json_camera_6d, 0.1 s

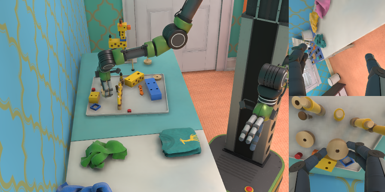R -199 -21 1762, 3 83 56, 39 50 -77, 41, tips 0 -29 145, 12 29 146, -12 29 146. L 356 158 1139, -43 90 -11, 43 31 85, 126, tips 0 75 145, 12 -74 147, -12 -74 147. Base. Camera 1029, -4 -83 -56
{"right": {"position": [-0.199, -0.021, 1.762], "rotation": [0.920, -0.240, 0.308, 0.390, 0.504, -0.771], "gripper": 0.041, "thumb": [0.000, -0.029, 0.145], "index": [0.012, 0.029, 0.146], "middle": [-0.012, 0.029, 0.146]}, "left": {"position": [0.356, 0.158, 1.139], "rotation": [-0.793, -0.316, 0.520, 0.431, 0.311, 0.847], "gripper": 0.126, "thumb": [0.000, 0.075, 0.145], "index": [0.012, -0.074, 0.147], "middle": [-0.012, -0.074, 0.147]}, "base": [0.000, 0.000, 0.000]}

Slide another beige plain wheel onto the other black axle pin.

{"right": {"position": [-0.188, -0.067, 1.772], "rotation": [0.959, -0.182, 0.219, 0.283, 0.529, -0.800], "gripper": 0.027, "thumb": [0.000, -0.014, 0.141], "index": [0.012, 0.016, 0.143], "middle": [-0.012, 0.016, 0.143]}, "left": {"position": [0.356, 0.158, 1.139], "rotation": [-0.793, -0.317, 0.520, 0.431, 0.311, 0.847], "gripper": 0.126, "thumb": [0.000, 0.075, 0.145], "index": [0.012, -0.074, 0.147], "middle": [-0.012, -0.074, 0.147]}, "base": [0.000, 0.000, 0.000]}
